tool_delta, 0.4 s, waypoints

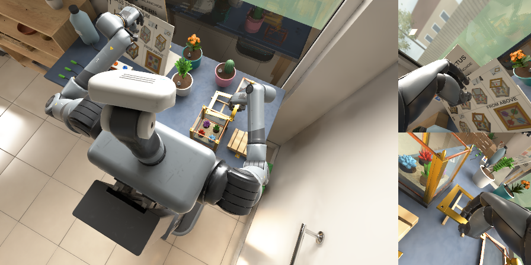R 222 1012 503, 5 100 -2, -90 6 42, 15, tips 16 32 123, 25 63 125, 6 64 125, -13 41 58. L -255 752 784, 2 94 35, -33 34 -88, 18, tips 16 -30 123, 25 -64 124, 6 -64 125, -13 -40 66. Base. Camera 1924, 3 94 34, 100 -3 0

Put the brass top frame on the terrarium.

R500500486499500501486t503526490i499484494m500485492r500500500 L500500500500500500501t500501500i500499501m500500500r500500500 B500500500
